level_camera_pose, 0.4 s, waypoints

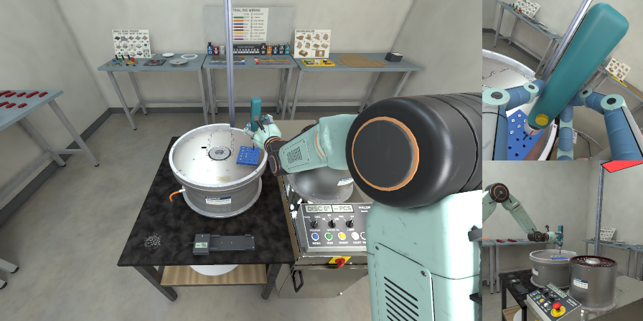R 65 387 628, -23 11 97, 97 0 23, 23, tips 0 -33 146, 8 11 141, -8 11 142. Base. Head -1 43. Camera 737, 0 68 74, 100 0 0
R516597407477511597597500523023t500500500i500500500m500500500 B500500500 E500500

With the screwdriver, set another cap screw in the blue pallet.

R534583411487511599599499513009t500539478i502476493m499475493
